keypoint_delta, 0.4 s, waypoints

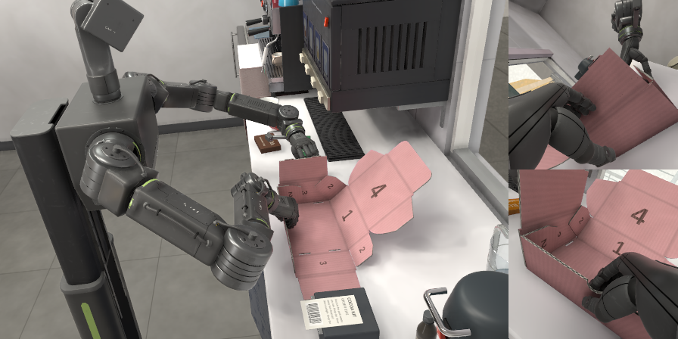R 14 797 1059, -7 94 34, 98 -1 22, 0, tips 14 35 102, 17 46 104, 3 45 103, -11 43 102, -23 44 92. L 90 752 1235, 18 81 -56, -19 59 79, 58, tips 13 -8 105, 17 -78 107, 3 -80 105, -11 -82 102, -24 -82 89. Base. Camera 1725, -4 51 86, 100 8 0

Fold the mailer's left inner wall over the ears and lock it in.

R502506498498500499498501499t500523488i500491496m501494497r500497499l500500500 L506508458511505503505483485t499511499i500496497m500499500r500500500l500500500 B500500500
